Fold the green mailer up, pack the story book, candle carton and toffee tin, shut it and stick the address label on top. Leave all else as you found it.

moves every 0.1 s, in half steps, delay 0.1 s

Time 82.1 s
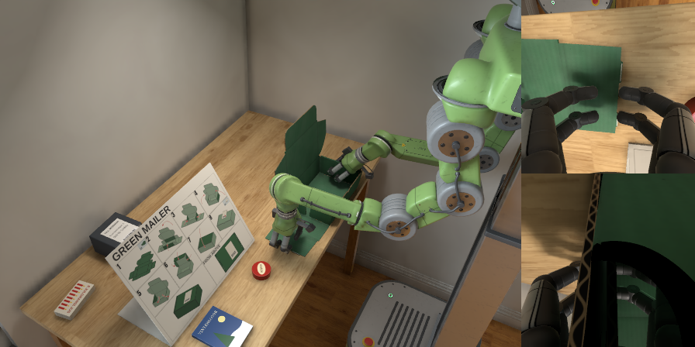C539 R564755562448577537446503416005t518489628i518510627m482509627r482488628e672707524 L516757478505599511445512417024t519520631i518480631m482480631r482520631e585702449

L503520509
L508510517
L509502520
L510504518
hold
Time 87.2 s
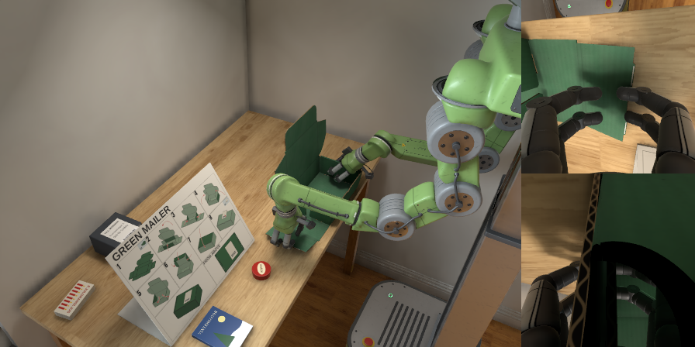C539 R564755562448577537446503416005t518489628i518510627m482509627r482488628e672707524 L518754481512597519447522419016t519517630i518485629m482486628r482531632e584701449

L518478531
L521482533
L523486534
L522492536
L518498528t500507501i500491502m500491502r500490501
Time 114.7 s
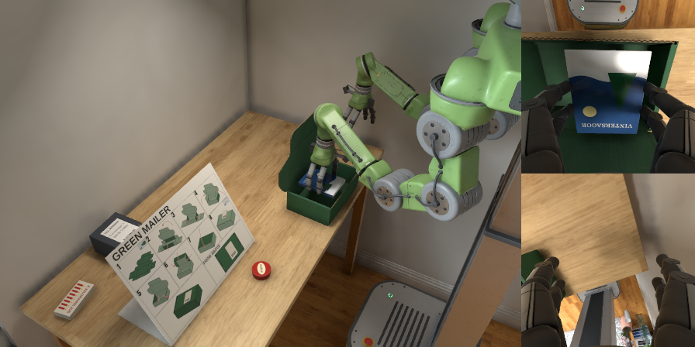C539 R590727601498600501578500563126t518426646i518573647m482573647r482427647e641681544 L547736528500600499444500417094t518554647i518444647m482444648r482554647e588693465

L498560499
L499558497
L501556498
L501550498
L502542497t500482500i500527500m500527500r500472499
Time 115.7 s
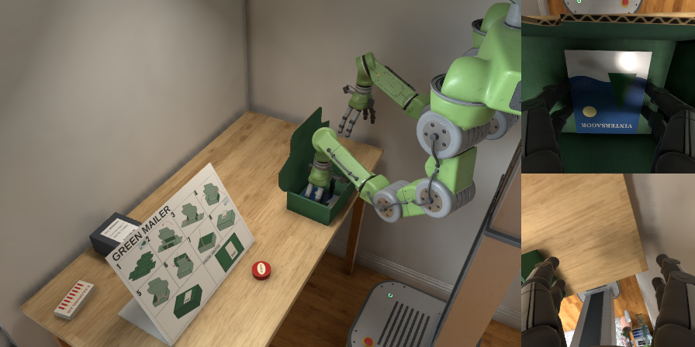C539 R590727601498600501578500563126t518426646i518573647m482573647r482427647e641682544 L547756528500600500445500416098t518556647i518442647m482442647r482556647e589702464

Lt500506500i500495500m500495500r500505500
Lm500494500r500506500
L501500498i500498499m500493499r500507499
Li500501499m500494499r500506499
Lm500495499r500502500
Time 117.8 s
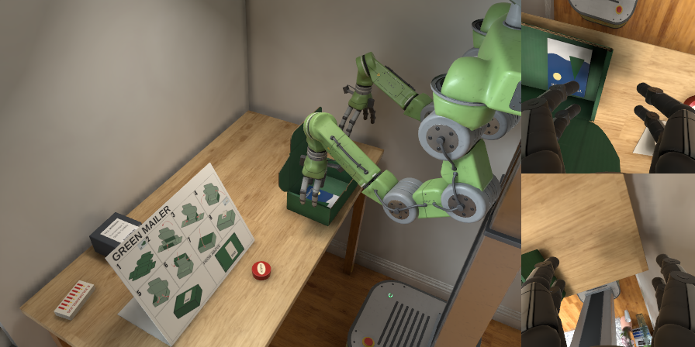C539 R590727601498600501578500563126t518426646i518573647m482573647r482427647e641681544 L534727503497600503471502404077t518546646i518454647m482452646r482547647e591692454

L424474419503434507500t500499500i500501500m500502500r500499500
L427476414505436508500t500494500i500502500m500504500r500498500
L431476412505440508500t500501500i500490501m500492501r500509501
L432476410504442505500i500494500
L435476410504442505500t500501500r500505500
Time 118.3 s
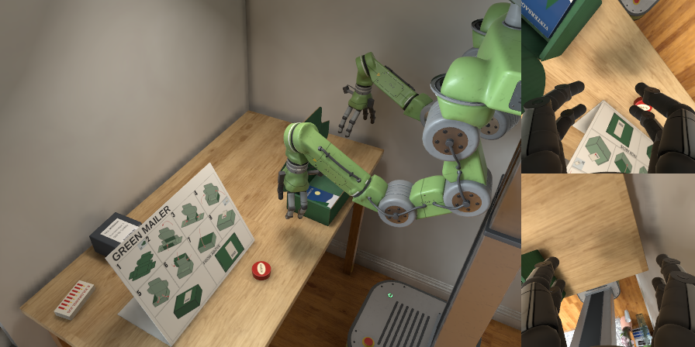C539 R590727601498600501578500563126t518426646i518573647m482573647r482427647e641682544 L515721482491599504526507404070t518544647i518458647m482459647r482541647e586692452

L438476408504442505500
L442478405503444507500
L445478405503446507500m500499500
L447478401503446507500
L451478399504446505500
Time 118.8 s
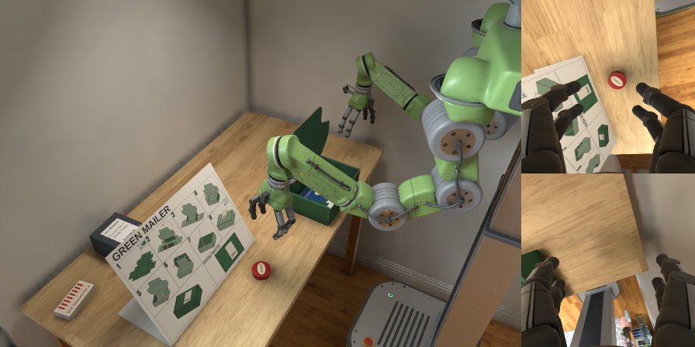C539 R590727601498600501578500563126t518426646i518573647m482573647r482427647e641682544 L499715458485599503569512429074t518545647i518455646m482455647r482545647e576692448

L454478398504448505500
L458478399503448507500
L462478397503448507500
L466476394503446507500
L469476394504448505500
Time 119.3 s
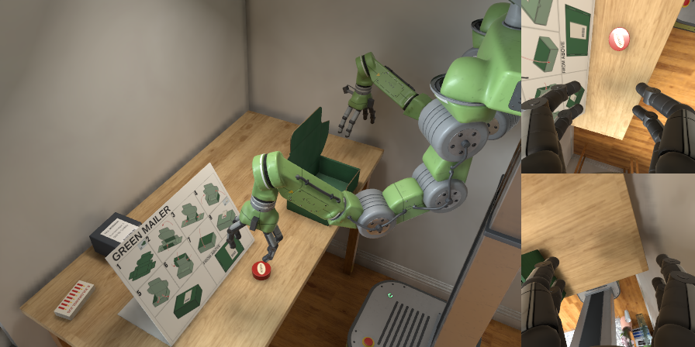C539 R590727601498600501578500563126t518426646i518573647m482573647r482427647e641682544 L488710431481598499593518468074t518545647i518455646m482455647r482545647e565690441

L474476393504448505500
L477476392504446505500
L483478391503446507500
L485478395503448507500
L488478404503452507500
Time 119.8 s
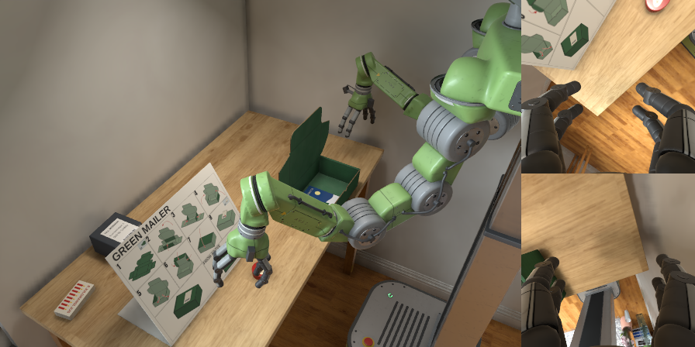C539 R590727601498600501578500563126t518426646i518573647m482573647r482427647e641682544 L481705403479597493596522515074t518545647i518455646m482455647r482545647e555687430

L491480422502460504500
L496488455501478503500
L501494484499492502500
hold
hold
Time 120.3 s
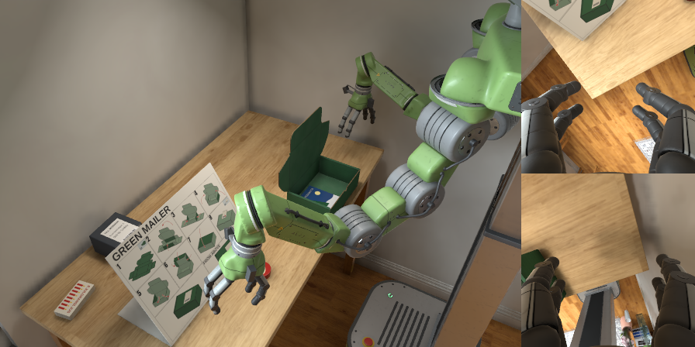C539 R590727601498600501578500563126t518426646i518573647m482573647r482427647e641682544 L479702389479597490589524538074t518545647i518455646m482455647r482545647e550685422

hold
L503498502
R503496499 L503494502
R503484499e499484502 L502482501e500484500
R502468501e499468502 L503466499e500468500
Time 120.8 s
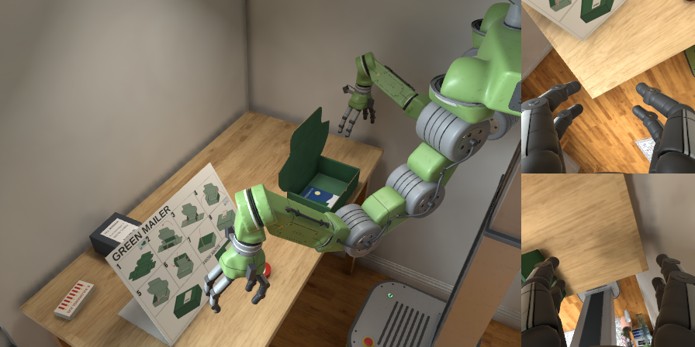C539 R590727601498600502578500563126t518426646i518573647m482573647r482427647e641681544 L479701389478597489590524537074t518545647i518455646m482455647r482545647e550685422

R502452501e498454503 L504450501e498454499
R504444501e498450503 L504442501e498448499
R504446501e499450502 L504444501e498448499
R503450499e499450502 L504448501e500450500
R503454499e499452502 L503454502e500454500
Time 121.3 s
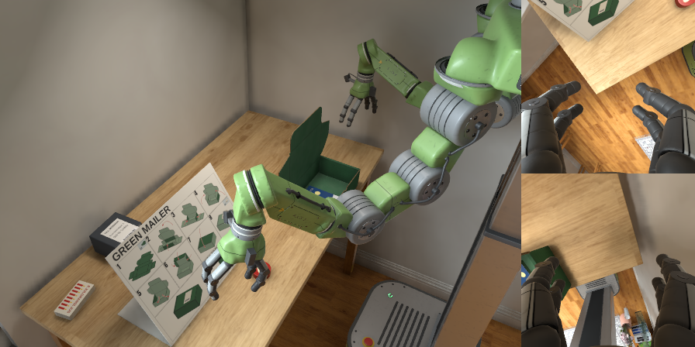C539 R590714601498600502578500563126t518426646i518573647m482573647r482427647e641671544 L479689389478597489590524538074t518545647i518455646m482455647r482545647e550674422

R502454501e499454502 L502452501e497454501
R502462501e499460502 L502460501e500460500
R502474501e500470500 L503472499e503470499
Le503486502
hold
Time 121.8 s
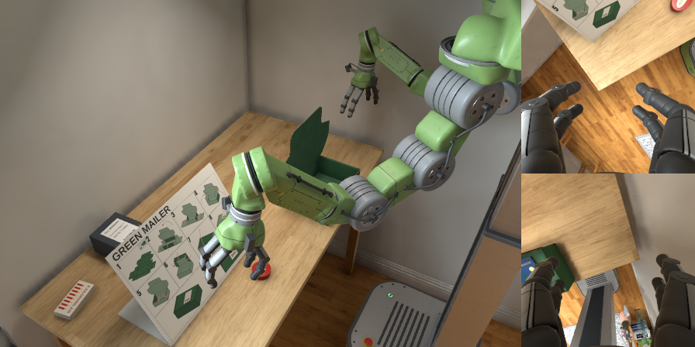C539 R590705601498600501578500563126t518426646i518573647m482573647r482427647e641660544 L479680389478597489590524537074t518545647i518455646m482455647r482545647e550663422

hold
hold
hold
B500501499
B499505497
B499511492
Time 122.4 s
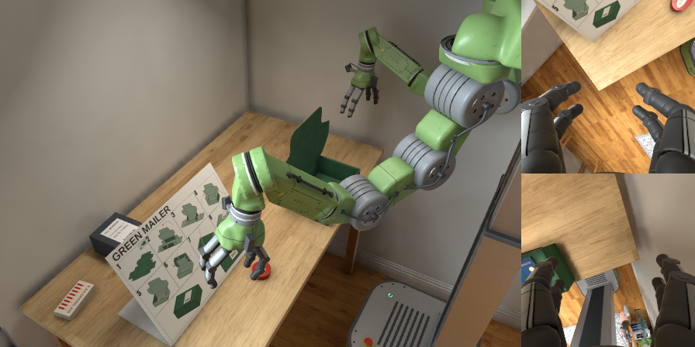C539 R590705601498600501578500563126t518426646i518573647m482573647r482427647e641659544 L479680389478597489590524537074t518545647i518455646m482455647r482545647e551663422

B498517487
B497523482
B496529478
B496535474
B496540470
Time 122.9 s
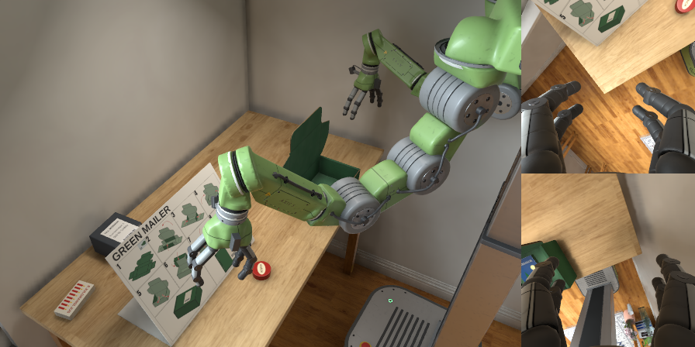C539 R592705595498600501581501559126t518426646i518573647m482573647r482427647e640659535 L471680390478597490591524533074t518545647i518455646m482455647r482545647e544663418

L501500498 B496545466
B495549463
B495553460
B495556457
B495560455
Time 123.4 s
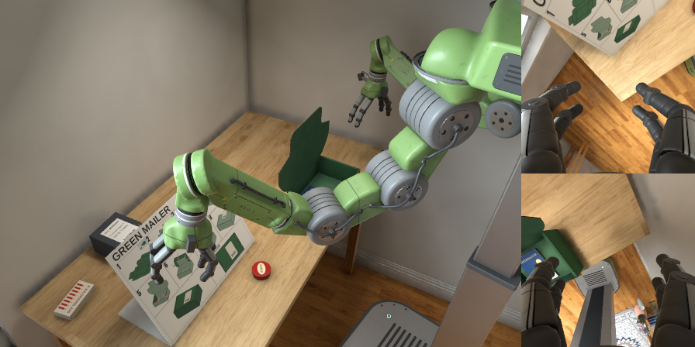C539 R596705580499600502588500548126t518426646i518573647m482573647r482427647e636659515 L450680391477597493595524521074t518545647i518455646m482455647r482545647e526663411

B494562453
B494564452
B494565451
B494565451
B495565450
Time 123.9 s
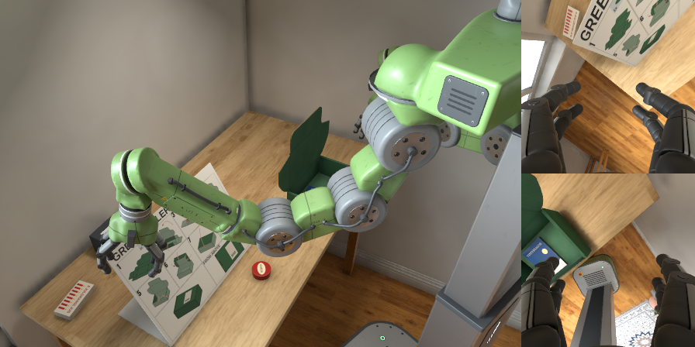C539 R598705559499600502594500533126t518426646i518573647m482573647r482427647e626659488 L422680397476597497597524505074t518545647i518455646m482455647r482545647e501663404

B495565450
B495564452
B494562454
B494559455
B494556457
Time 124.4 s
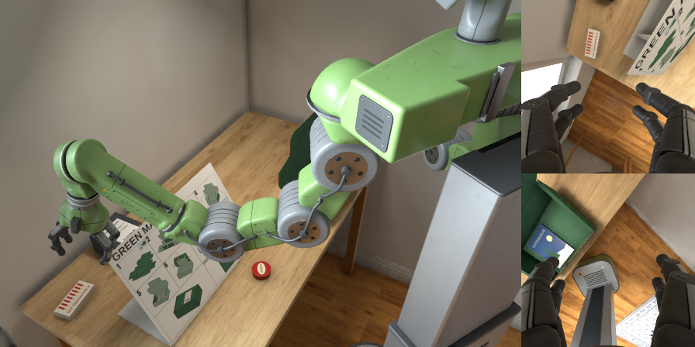C539 R596705538499600502599500516126t518426646i518573647m482573647r482427647e612659463 L395680408476597501596524488074t518545647i518455646m482455647r482545647e474663401

R506500499 B495553460
B495549463
B496544466
B496539470
B497534474
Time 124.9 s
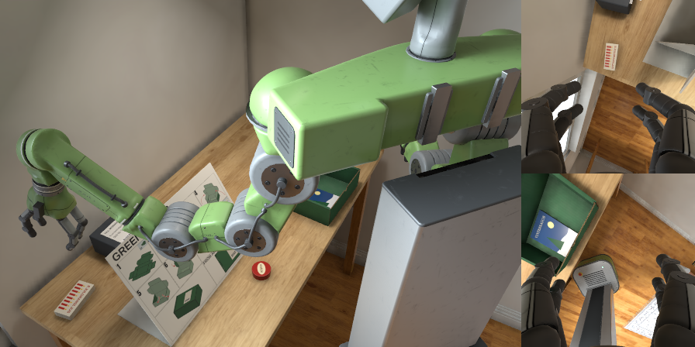C539 R592705520500600502600500502126t518426646i518573647m482573647r482427647e598659444 L375680421477597505594524475074t518545647i518455646m482455647r482545647e452663403

B497529478
B497523483
B497517487
B499510492
hold
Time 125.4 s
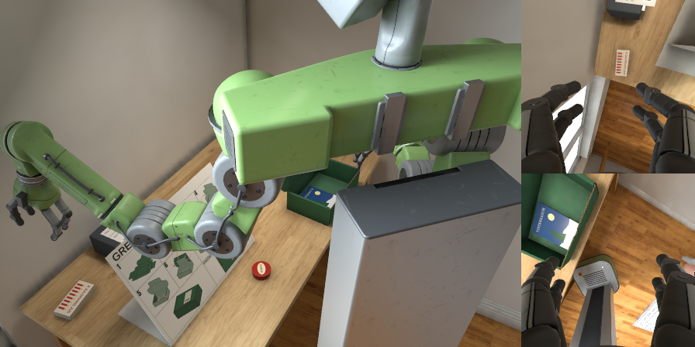C539 R589705512500600502600500495126t518426646i518573647m482573647r482427647e589659435 L365680428477597506592524468074t518545647i518455646m482455647r482545647e441663405

hold
hold
hold
hold
hold
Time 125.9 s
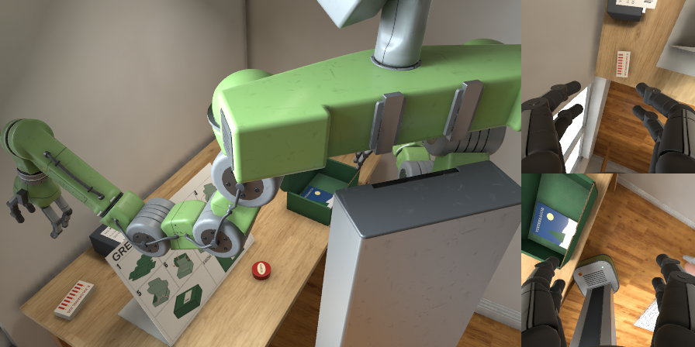C539 R589705512500600502600500494126t518426646i518573647m482573647r482427647e588659435 L365680430477597507591524467074t518545647i518455646m482455647r482545647e440663405

hold
hold
hold
hold
hold
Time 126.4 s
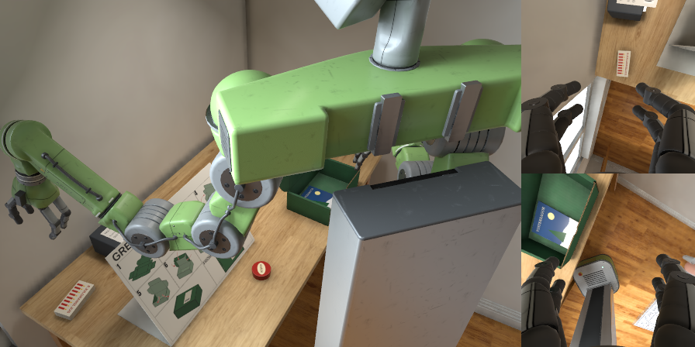C539 R589705511500600502600500494126t518426646i518573647m482573647r482427647e588659435 L365680429477597507592524468074t518545647i518455646m482455647r482545647e440663405

hold
hold
hold
hold
R467508495500496500500t500506500i500495500m500495500r500505500 L503516499499500497500
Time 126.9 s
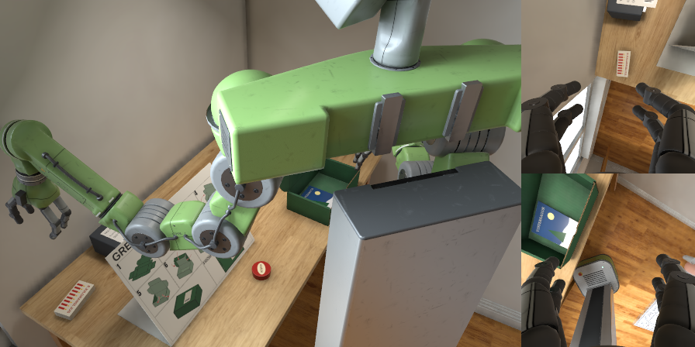C539 R589705511500600502600500494126t518426646i518573647m482573647r482427647e588659435 L365680429477597507592524468074t518545647i518455646m482455647r482545647e440663405

R431518493500490500500t500511500i500490500m500490500r500510500 L503534499
R405524488500488500500t500512500i500489500m500488500r500511500 L500546500499500494500e504516501
R399524487500486500500t500510500i500489500m500489500r500511500 L498548499499500494500e506512499
R395526482499486502500t500507500i500489500m500489500r500511500 L498552499497500493500
R395528477499486502500t500505500i500489500m500489500r500511500 L501556498497500493500
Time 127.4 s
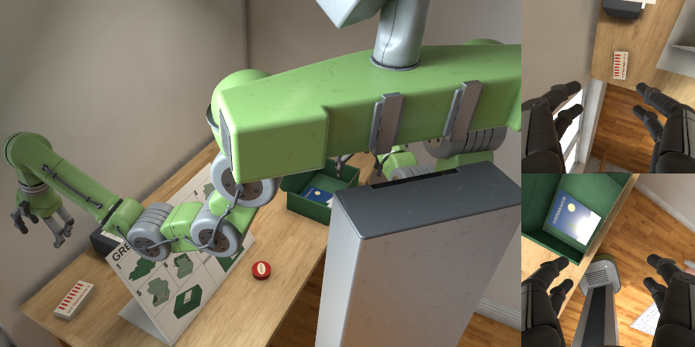C539 R569710509501600502600499503103t518441647i518559647m482559647r482441647e584662434 L364690429481598505592520467074t518545647i518455646m482455647r482545647e440665405

R397526471501486503500t500505500i500489500m500489500r500511500 L503554499499500494500
R400526463501486503500t500506500i500489500m500489500r500511500 L503554499499500494500
R402526456499486502500t500507500i500496500m500496500r500504500 L501556498500500493500
R405524452499486502500t500508500i500496500m500496500r500504500 L500556500498500492500
R408526447499486502500t500502500i500499500m500499500r500501500 L500556500497500493500
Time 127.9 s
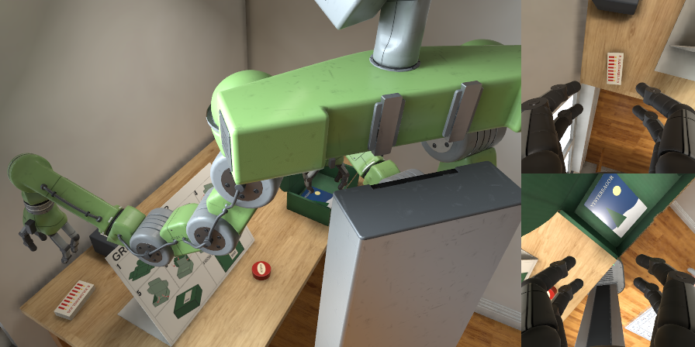C539 R542717500501600501599499516080t518450647i518546647m482545647r482454647e578666432 L364705429488599504594513467074t518545647i518455646m482455647r482545647e441669405

R409526441499486502500t500504500i500488499m500488499r500512499 L500556500499500494500
R414526437499486502500t500499500i500498500m500499500r500502500 L500554500499500494500
R418524432501486503500t500504500m500501500 L501554498499500494500
R422526425501486503500i500504500r500496500 L500554500499502494500
R424524422499486502500 L503556499497500493500
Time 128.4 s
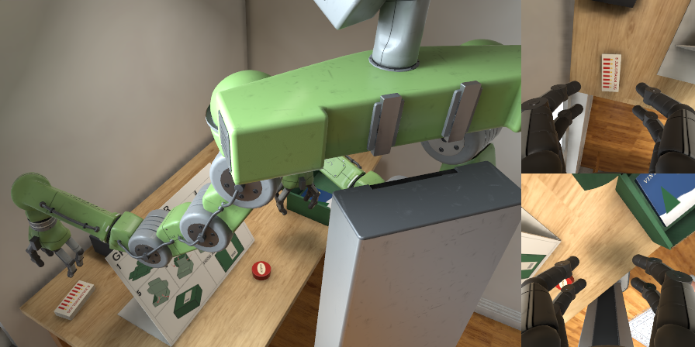C539 R519724485500600501596499528071t518454647i518542647m482542647r482458647e573669429 L364720430494600502594506467074t518545647i518455646m482455647r482545647e440671405

R429526418499486502500 L500550500499500494500
R436526415499488502500 L500544500499500494500
R441526411499488502500 L501538498
R445524409499486502500 L503532499499500497500
R454522417499488502500 L504520498
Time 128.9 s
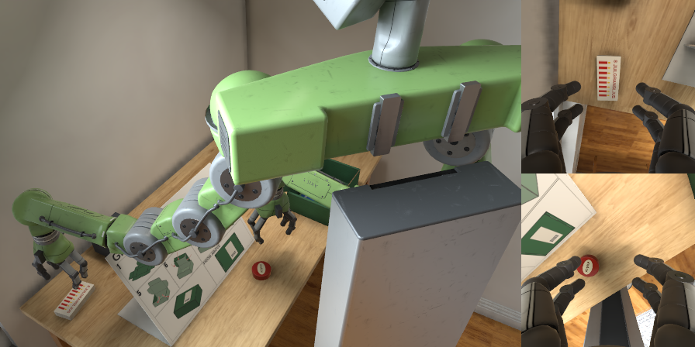C539 R501731463501600501592499539071t518456647i518543647m482543647r482457647e569673425 L363733430499600500594501467074t518545647i518455646m482455647r482545647e438670406

R464516434499490502500
R480508461
hold
R501500498
hold
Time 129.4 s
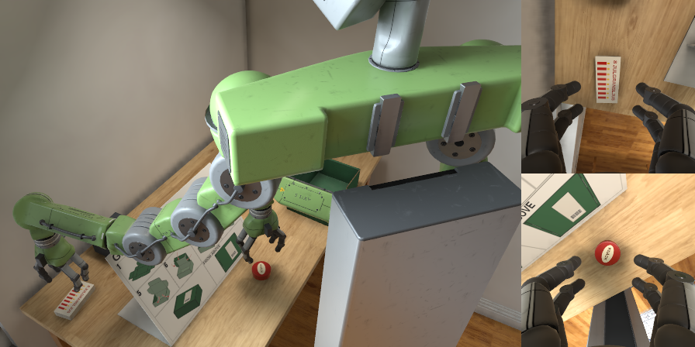C539 R495734452500600501590500544071t518456647i518543647m482543647r482457647e566674422 L363734430500600500594500467074t518545647i518455646m482455647r482545647e437669406

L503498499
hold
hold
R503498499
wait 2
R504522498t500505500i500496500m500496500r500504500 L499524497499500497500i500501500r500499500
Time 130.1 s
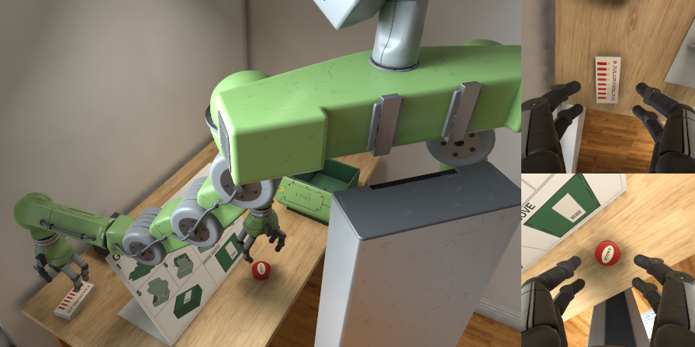C539 R495734452500600500590500544071t518456647i518543647m482543647r482457647e566674422 L363734430500600500594500467074t518545647i518455646m482455647r482545647e437669406

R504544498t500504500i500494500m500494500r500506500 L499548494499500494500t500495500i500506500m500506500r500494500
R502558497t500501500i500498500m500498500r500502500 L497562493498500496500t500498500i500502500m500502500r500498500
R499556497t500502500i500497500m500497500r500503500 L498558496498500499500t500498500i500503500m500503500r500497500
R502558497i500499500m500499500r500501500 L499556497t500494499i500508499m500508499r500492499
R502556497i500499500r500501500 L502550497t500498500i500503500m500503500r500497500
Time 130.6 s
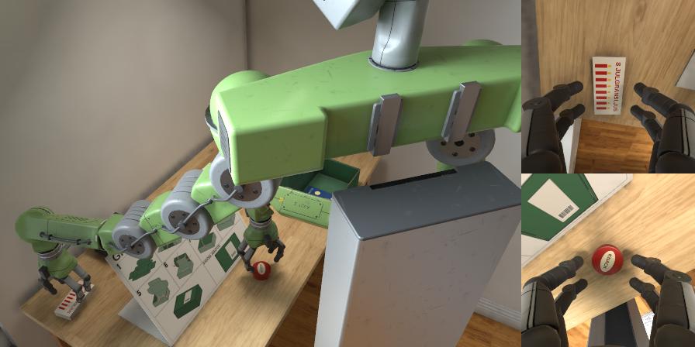C539 R494746452500600500590500544062t518460647i518539647m482539647r482461647e566677422 L362747429503600499594497467068t518542647i518459646m482458647r482541647e432665407

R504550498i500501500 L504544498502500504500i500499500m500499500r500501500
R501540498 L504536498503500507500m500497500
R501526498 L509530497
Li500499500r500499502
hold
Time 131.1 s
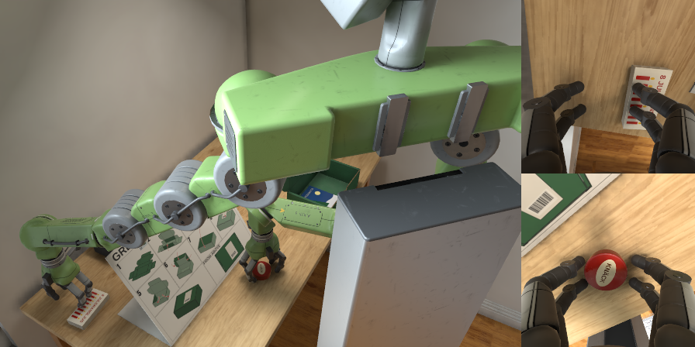C539 R496757451500600500590500544061t518461647i518539647m482538647r482462647e565680422 L362753429501600499594499467064t518539646i518460646m482460646r482540645e427659409

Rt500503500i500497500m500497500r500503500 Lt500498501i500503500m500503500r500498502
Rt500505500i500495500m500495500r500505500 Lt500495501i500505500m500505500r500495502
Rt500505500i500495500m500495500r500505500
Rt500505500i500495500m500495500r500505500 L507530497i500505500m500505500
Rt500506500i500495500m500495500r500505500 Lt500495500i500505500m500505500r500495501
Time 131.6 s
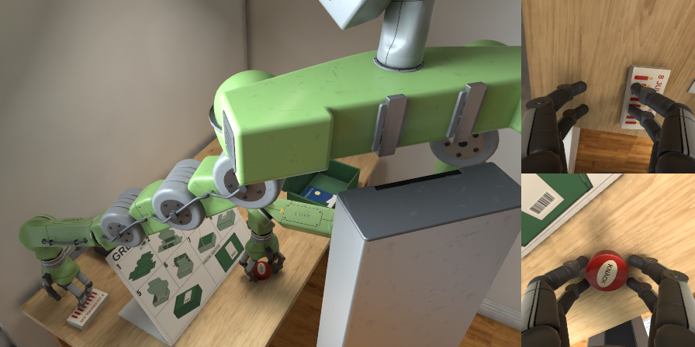C539 R495757451500600500590500544053t518466647i518535647m482534647r482466647e565680422 L362753429502600499594497467058t518537646i518464646m482464646r482538645e427658409

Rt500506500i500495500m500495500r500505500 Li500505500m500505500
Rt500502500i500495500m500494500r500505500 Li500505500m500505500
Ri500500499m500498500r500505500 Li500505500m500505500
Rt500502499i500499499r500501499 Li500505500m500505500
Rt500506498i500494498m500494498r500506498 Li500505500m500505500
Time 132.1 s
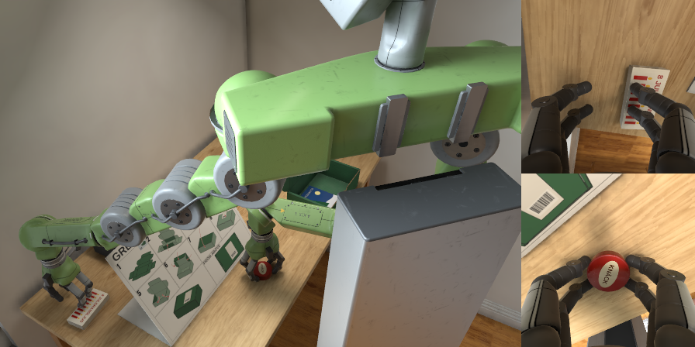C539 R495757451500600500590500544047t518469647i518532647m482530647r482471647e565680422 L362753429503600499594497467050t518537646i518471646m482471647r482537645e427658409

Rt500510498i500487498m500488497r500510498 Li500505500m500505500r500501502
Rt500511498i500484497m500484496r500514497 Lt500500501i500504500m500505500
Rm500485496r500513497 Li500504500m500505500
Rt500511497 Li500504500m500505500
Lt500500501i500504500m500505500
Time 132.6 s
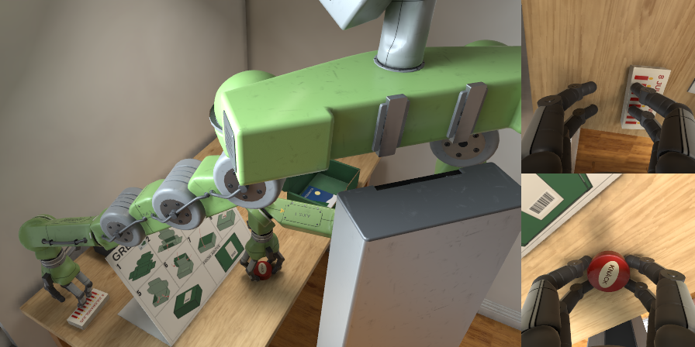C539 R495757451500600500590500544043t519471647i518531646m482528646r482473646e565680422 L362753429502600499594497467045t518538646i518477646m482478646r482538645e427658409

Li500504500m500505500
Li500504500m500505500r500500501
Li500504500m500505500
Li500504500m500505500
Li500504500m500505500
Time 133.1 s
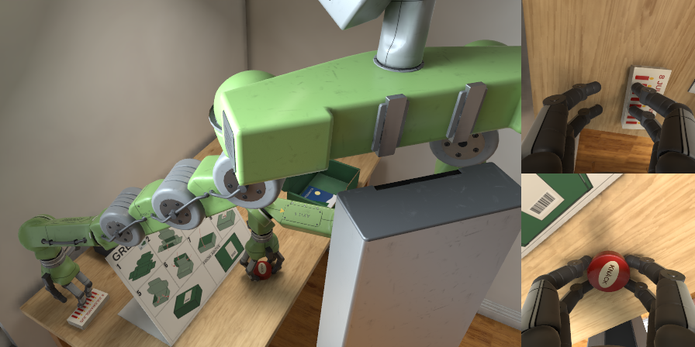C539 R495757451500600500590500544043t519471647i518531646m482528646r482473646e565680422 L362753429502600499594497467040t518539646i518483646m482485647r482539645e426658409

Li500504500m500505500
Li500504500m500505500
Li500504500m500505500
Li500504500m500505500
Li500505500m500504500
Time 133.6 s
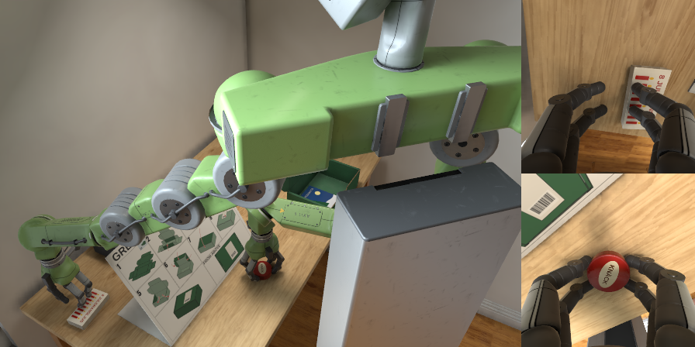C539 R495757451500600500590500544043t519471647i518531646m482528646r482473646e565680422 L362753429502600499594497467034t518539646i518489646m482492647r482539645e426658409

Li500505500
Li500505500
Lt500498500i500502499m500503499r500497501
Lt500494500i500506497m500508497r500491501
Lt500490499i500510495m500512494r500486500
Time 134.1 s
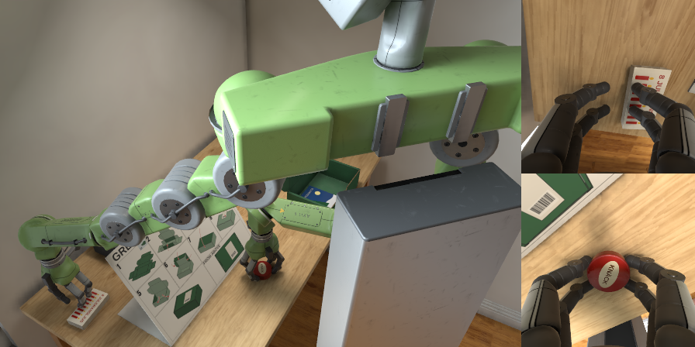C539 R495757451500600500590500544043t519471647i518531646m482528646r482473646e565680422 L362753429503600499594497467028t518539646i518495646m482497646r482539645e426658409

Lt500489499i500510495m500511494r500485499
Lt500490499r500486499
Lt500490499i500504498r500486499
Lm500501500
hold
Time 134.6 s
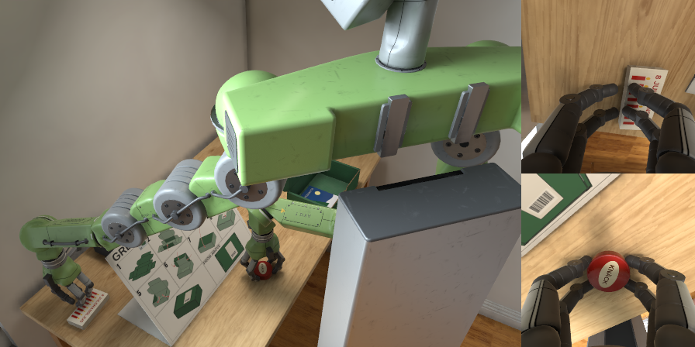C539 R495756451499600500590500544043t519471647i518531646m482528646r482473646e565680422 L363753429503600499594497467013t518534645i518505641m482509640r482527644e427658409

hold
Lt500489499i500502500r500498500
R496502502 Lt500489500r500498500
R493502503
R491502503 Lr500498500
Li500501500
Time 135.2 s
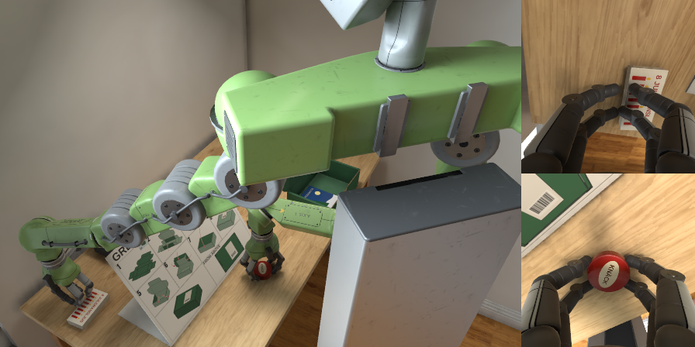C539 R495757451500600500590500544043t519471647i518531646m482528646r482473646e565680423 L363753429503600500594497466012t518535645i518508640m482508641r482522644e427658408

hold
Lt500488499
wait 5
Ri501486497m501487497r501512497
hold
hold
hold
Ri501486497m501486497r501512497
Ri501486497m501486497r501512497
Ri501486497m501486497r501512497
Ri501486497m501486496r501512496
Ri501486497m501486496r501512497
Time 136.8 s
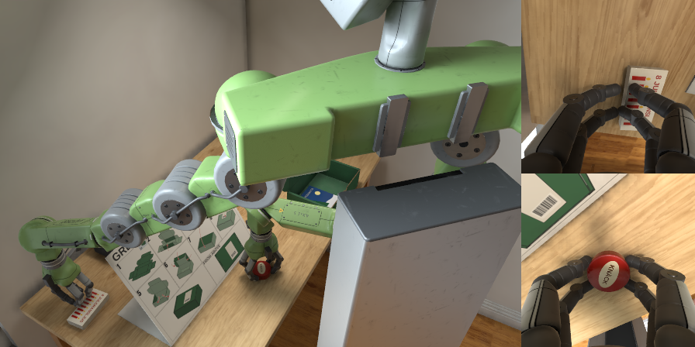C539 R495757451500600500590500544043t519471647i518531646m482528647r482473646e564680423 L363753429503600500594497466010t518535645i518508640m482508641r482522644e427658408

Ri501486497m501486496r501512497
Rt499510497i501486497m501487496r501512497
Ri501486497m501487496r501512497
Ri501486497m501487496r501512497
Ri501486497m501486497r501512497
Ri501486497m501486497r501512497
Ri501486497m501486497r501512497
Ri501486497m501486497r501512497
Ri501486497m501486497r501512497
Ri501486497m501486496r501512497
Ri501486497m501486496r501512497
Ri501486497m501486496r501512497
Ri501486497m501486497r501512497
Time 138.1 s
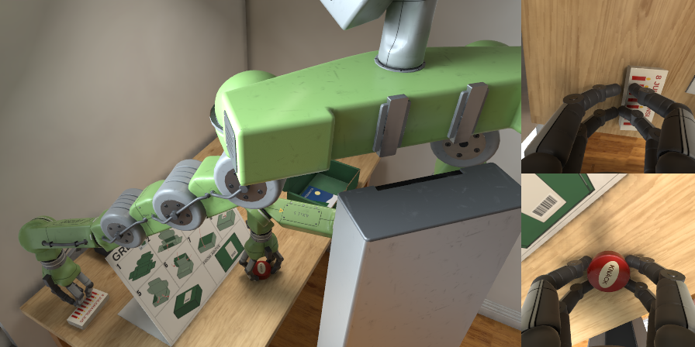C539 R495757451500600500590500544043t518471646i518531646m482528647r482473646e564680423 L363753429503600500594497466010t518535645i518508640m482508641r482522644e427658408

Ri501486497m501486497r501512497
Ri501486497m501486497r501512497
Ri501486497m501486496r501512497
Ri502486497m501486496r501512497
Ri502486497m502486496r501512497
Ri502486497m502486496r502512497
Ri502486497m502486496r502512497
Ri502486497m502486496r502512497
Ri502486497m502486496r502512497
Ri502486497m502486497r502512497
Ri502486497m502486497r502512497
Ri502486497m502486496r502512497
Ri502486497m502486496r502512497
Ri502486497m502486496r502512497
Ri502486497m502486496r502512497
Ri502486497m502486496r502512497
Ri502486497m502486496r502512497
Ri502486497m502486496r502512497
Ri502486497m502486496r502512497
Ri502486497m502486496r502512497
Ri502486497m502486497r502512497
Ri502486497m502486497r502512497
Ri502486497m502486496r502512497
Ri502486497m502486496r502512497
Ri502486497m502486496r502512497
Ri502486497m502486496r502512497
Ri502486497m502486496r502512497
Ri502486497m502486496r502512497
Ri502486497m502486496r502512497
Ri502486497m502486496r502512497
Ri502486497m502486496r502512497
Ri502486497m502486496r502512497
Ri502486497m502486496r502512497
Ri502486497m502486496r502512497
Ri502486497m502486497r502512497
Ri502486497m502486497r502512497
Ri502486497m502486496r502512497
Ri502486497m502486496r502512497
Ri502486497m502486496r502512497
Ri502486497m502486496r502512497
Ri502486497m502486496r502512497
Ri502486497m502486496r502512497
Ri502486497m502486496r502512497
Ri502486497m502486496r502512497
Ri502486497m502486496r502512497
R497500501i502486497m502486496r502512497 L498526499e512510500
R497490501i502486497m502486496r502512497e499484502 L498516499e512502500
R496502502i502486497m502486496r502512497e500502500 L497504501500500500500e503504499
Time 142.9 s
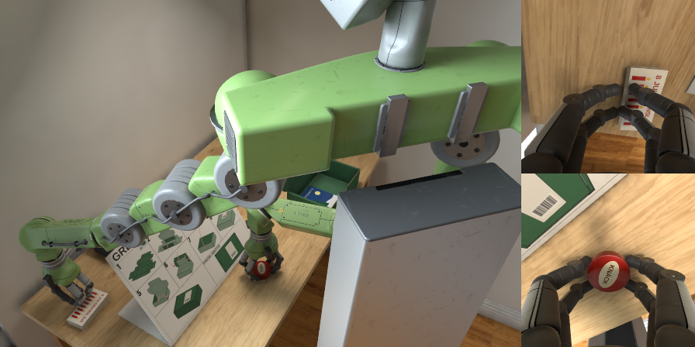C539 R495757451500600500590500544043t518471646i518531646m482528646r482473646e564679423 L363753429503600500594497466010t518534645i518508640m482508641r482522644e426658408

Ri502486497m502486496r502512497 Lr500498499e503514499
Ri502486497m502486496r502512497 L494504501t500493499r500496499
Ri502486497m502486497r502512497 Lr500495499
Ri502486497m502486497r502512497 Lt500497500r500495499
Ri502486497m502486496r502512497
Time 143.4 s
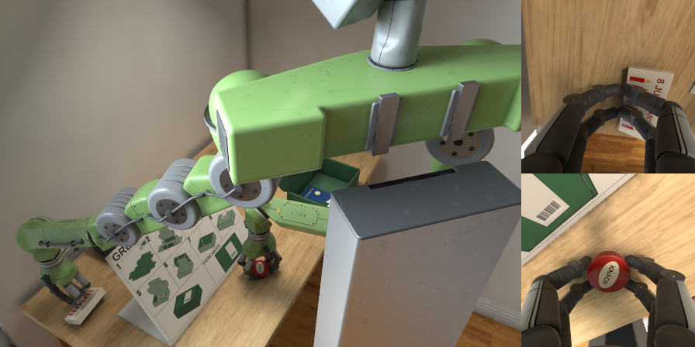C539 R493757452500600500590500544043t518471646i518531646m482528646r482473646e564680423 L362754429504600500594496466000t518522644i518508641m482508641r482521644e426657408

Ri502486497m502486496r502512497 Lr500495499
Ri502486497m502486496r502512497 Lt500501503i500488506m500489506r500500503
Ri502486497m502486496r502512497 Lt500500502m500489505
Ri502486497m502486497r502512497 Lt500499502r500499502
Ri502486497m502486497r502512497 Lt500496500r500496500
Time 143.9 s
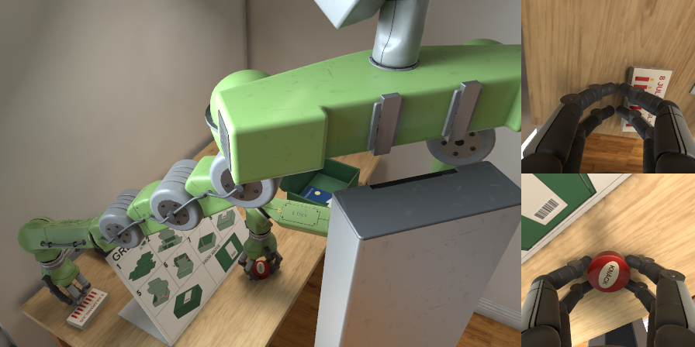C539 R494757452500600500590500544043t518471646i518531646m482528646r482473646e564680423 L362754429504600500594497466006t518522646i518500645m482500645r482520646e427658408

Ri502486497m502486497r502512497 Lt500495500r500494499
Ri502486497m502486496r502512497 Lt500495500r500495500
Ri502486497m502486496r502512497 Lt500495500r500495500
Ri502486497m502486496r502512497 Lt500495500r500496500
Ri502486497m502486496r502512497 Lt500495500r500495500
